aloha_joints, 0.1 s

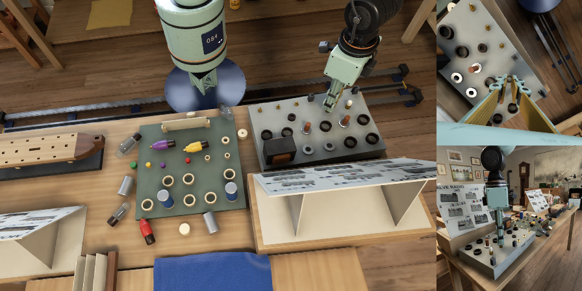R joints 4 36 108 0 36 167, 760 -48 103, 0 0 -100, -17 99 0, 12. Torso joints 11. Base. Camera 963 -644 880, -39 27 -88, 68 73 -8
[0.066, 0.633, 1.885, 0.001, 0.625, 2.908, 0.07, 0.011, 0.000, 0.000, 0.000]

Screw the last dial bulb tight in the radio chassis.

[0.066, 0.633, 1.885, 0.001, 0.625, 2.908, 0.13, 0.011, 0.000, 0.000, 0.000]
